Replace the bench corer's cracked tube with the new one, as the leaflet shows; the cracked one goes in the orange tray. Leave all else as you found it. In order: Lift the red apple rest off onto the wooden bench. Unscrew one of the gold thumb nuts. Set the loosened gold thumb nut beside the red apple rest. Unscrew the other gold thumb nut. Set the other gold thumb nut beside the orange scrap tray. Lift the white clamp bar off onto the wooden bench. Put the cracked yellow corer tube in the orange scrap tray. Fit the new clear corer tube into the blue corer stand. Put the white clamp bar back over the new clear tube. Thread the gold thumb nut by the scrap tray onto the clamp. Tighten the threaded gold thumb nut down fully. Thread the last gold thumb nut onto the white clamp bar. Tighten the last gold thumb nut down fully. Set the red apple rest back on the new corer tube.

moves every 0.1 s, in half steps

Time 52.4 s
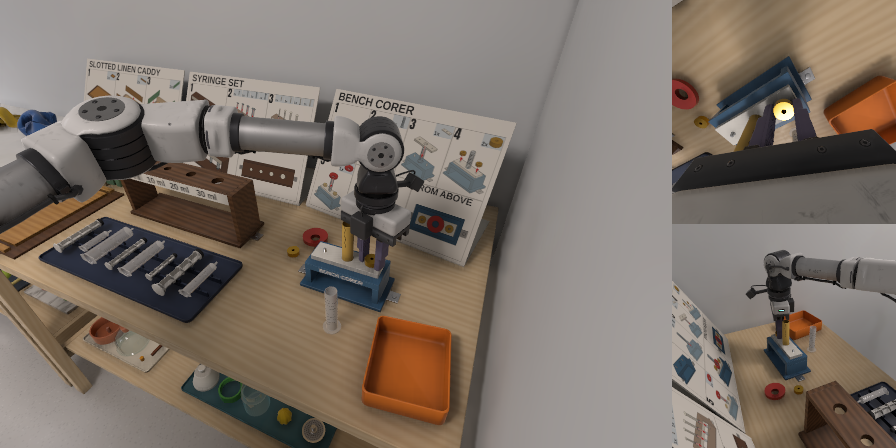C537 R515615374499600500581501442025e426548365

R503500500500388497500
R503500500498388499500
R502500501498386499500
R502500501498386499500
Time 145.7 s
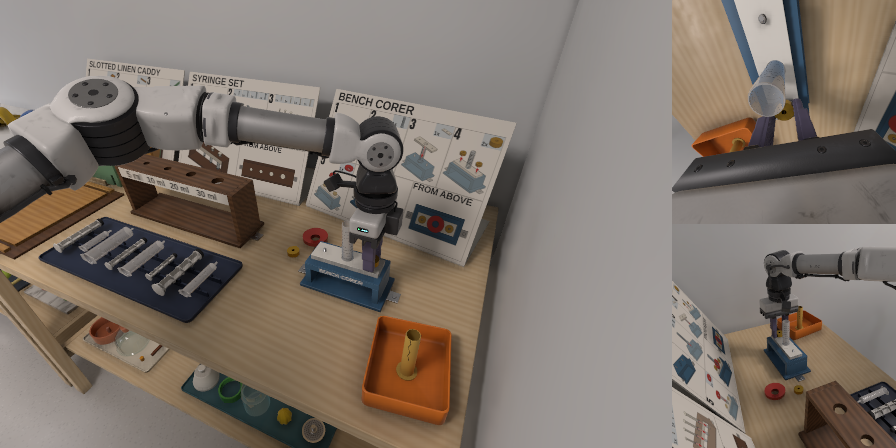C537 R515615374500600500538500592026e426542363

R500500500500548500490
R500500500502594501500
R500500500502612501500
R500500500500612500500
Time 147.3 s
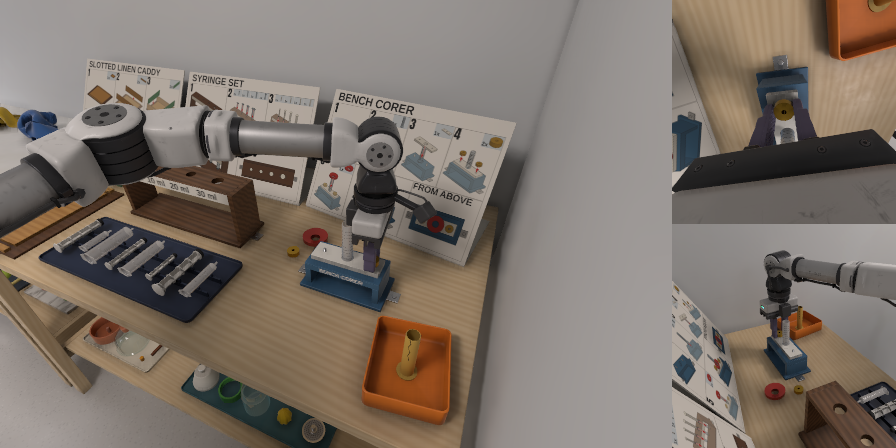C537 R515615374500600500460500408026e425551366

R500500500503614500500
R500500500501612498500
R500500500500598500500
R500500500500584500500
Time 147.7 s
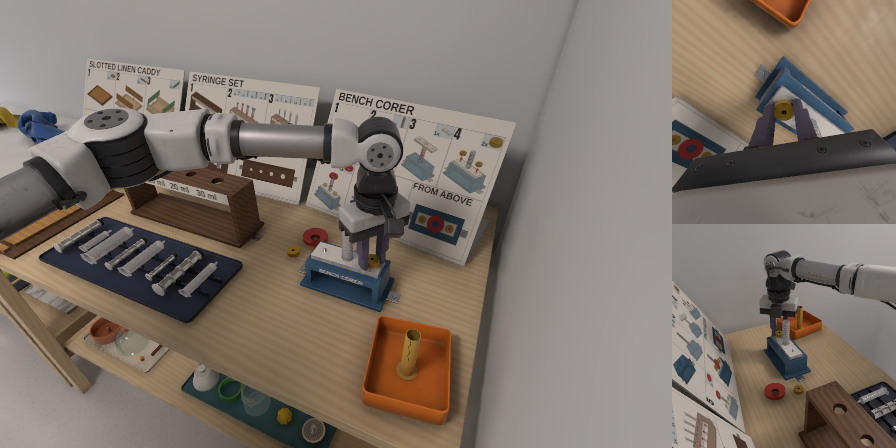C537 R515615374500600500408500460026e425552366

R500500500501578498500
R500500500501574498500
R500500500499478502500
R500500500499446502500
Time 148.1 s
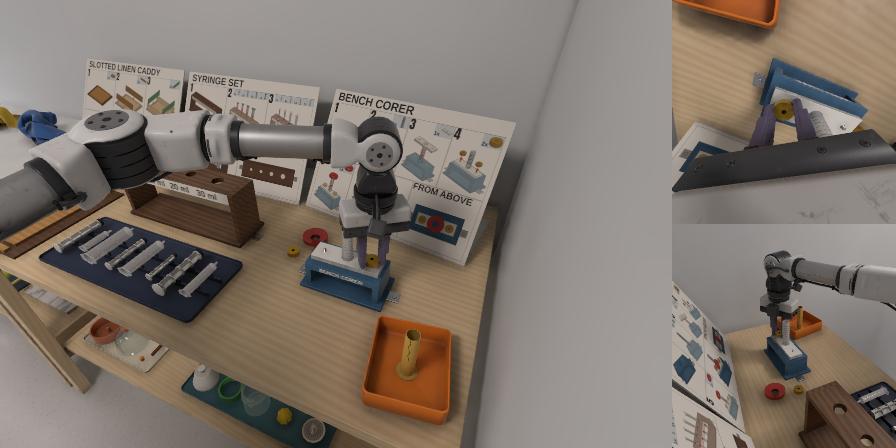C537 R515615374500600500404500473025e425553366

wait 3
R500500500500500500510
R500500500500500500509
hold
hold
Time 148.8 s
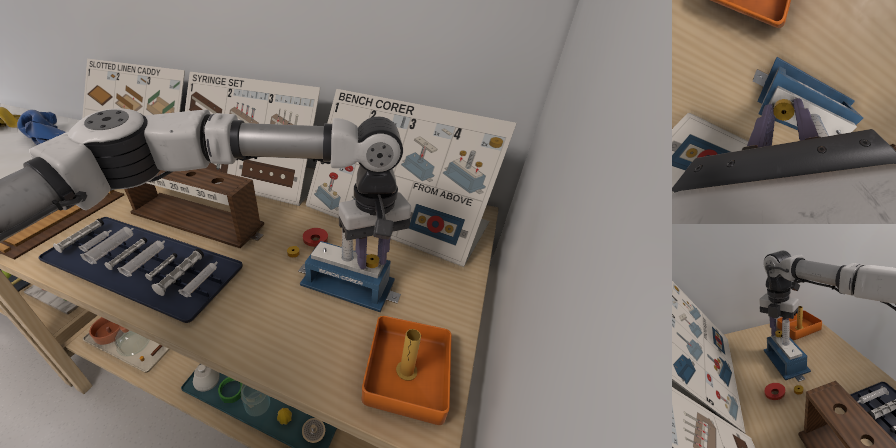C537 R515615374500600499404500471034e425553366

hold
hold
R500494500
R500480500
R500458500500492500500
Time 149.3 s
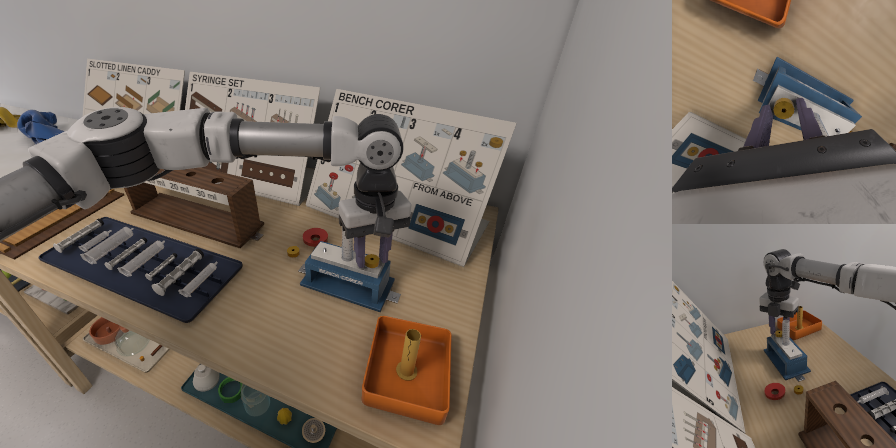C537 R515613374500600500404500471034e425552366

R497430500500476500500
R492410504500452500503
R481402510500422500500
R468412520500402500504
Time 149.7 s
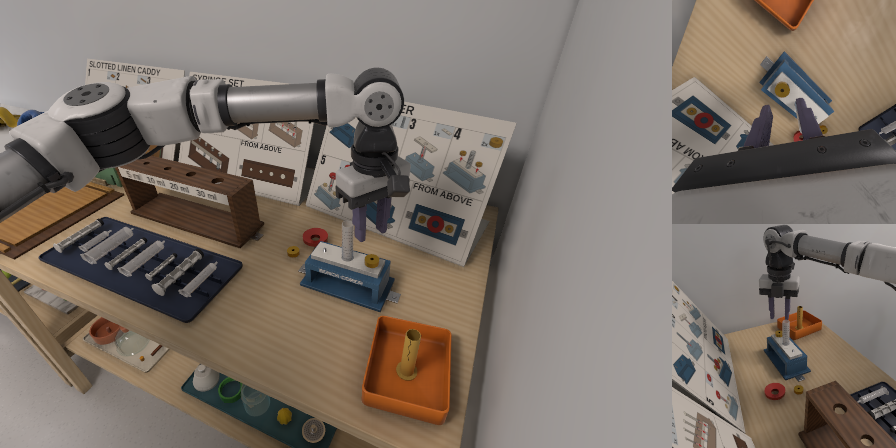C537 R513596375500600500420500440034e423542365

R449442533499396502500
R433480543499396502503
R426520548500394500500
R426548545500392500500
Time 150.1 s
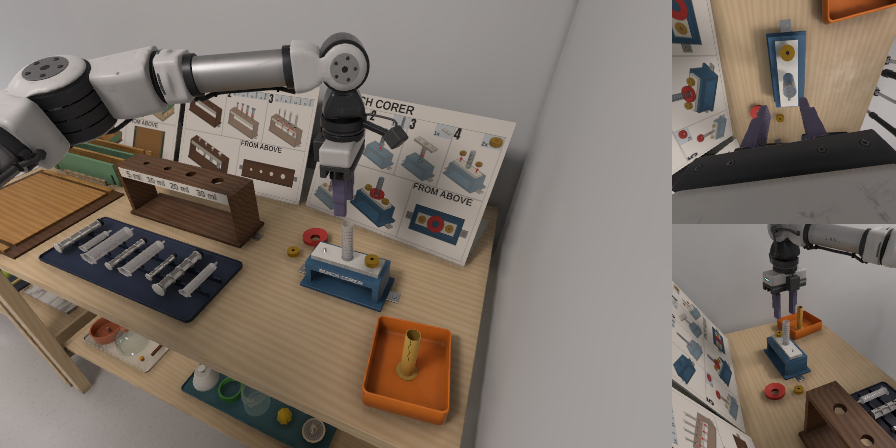C537 R500590383500600500486500401041e411537369

R430562543500390500500
R434568541500390500504
R437570541498390499500
R438574539498392499500
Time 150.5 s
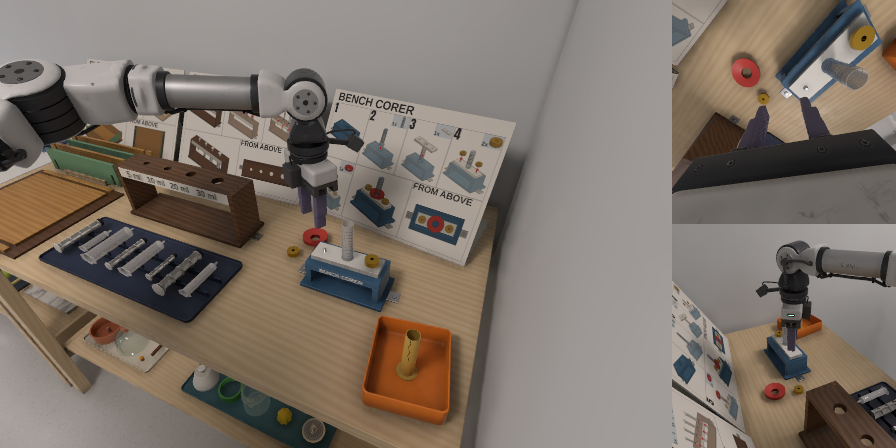C537 R486604392500600500562500422045e398539373

R442576538500398500500
R450576531500414500500
R465570523500444500500
R480556512500472500500
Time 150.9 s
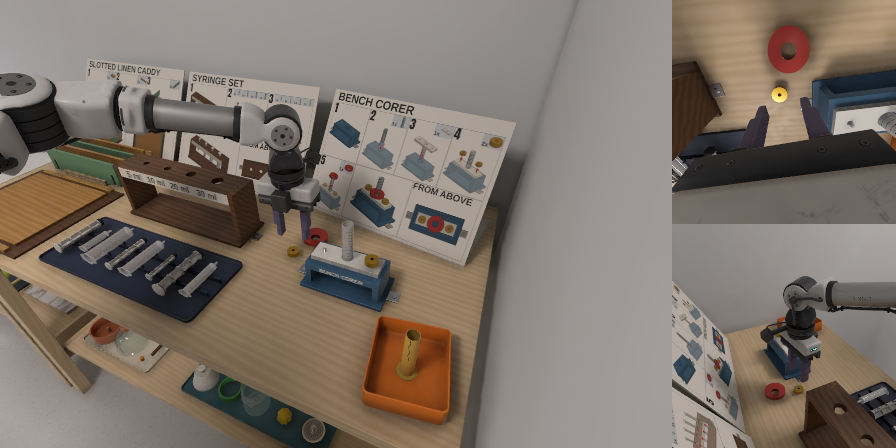C537 R475620399500600500596500472045e390544375

R493536505
R499520502
R500510500
R500504500
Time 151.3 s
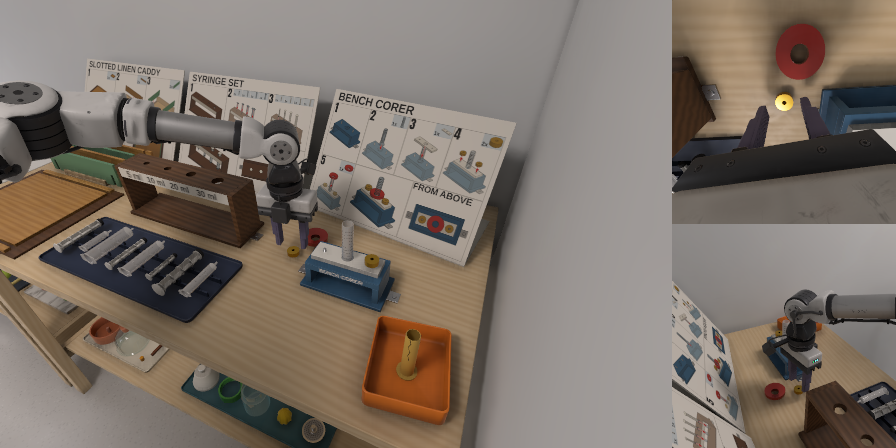C537 R474626400500600500597500476045e390546376

R500502500
hold
hold
R500506500
R500512500500500500494
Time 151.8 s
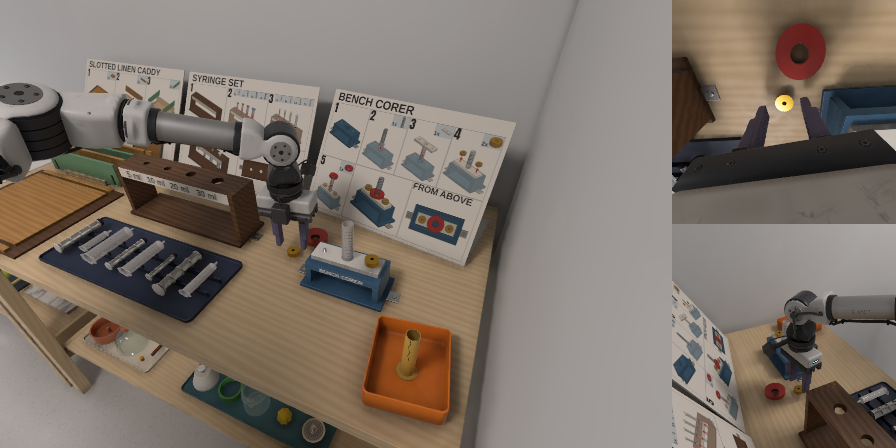C537 R474626400500600500597500476045e390547376

R500520500
R500526500
R500524500
R502516501
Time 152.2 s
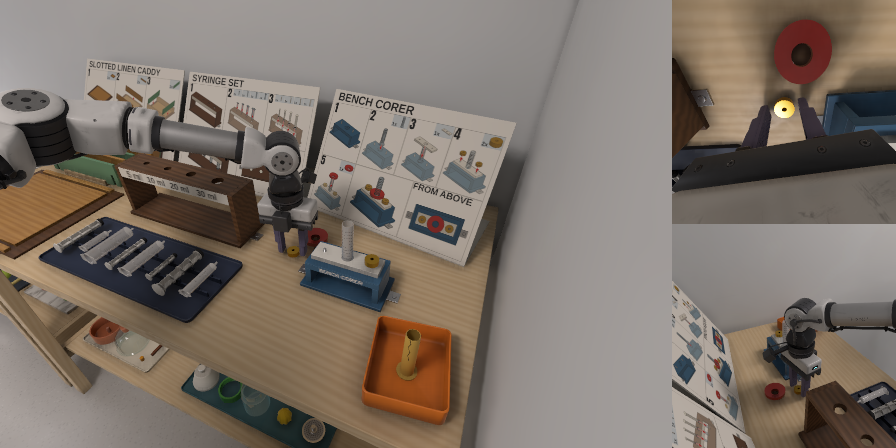C537 R474631400500600500597500476039e390549376

R502508501
hold
hold
R498500499500498500483
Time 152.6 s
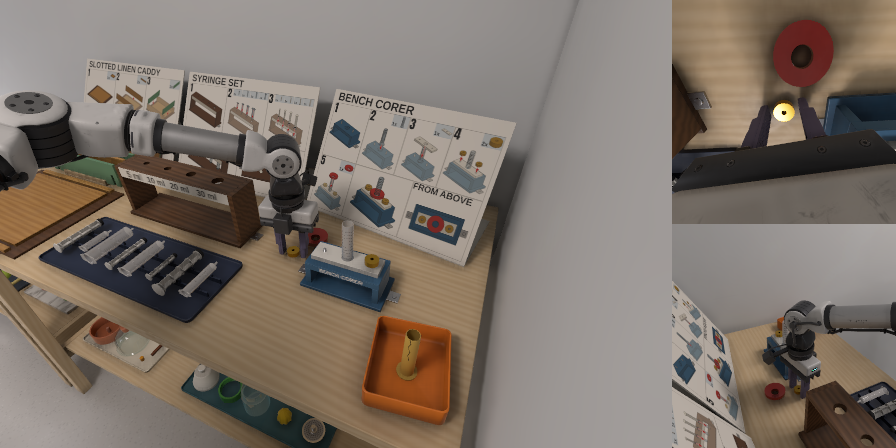C537 R474632400500600500597500476039e391550376

hold
R500498500
hold
hold
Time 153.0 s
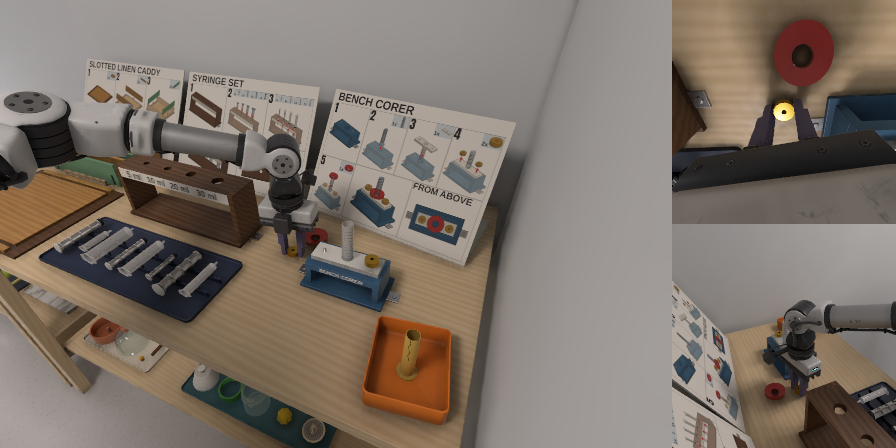C537 R474632400500600500597500477026e391549376

hold
R500500500500500500493
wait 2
R500488500
R501472498500496500500
R509452492500474500500
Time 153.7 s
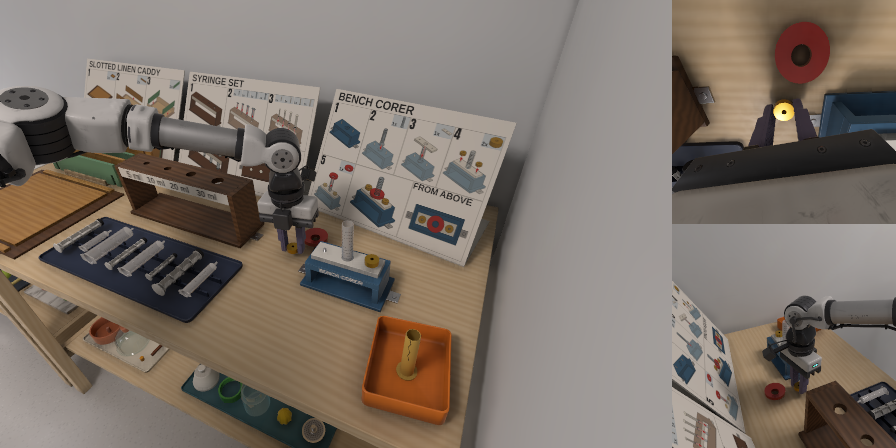C537 R474629400500600500598500478026e390548376

R517440486500446500500
R528438476500422500500
R535444467500408500500
R543450461500400500500
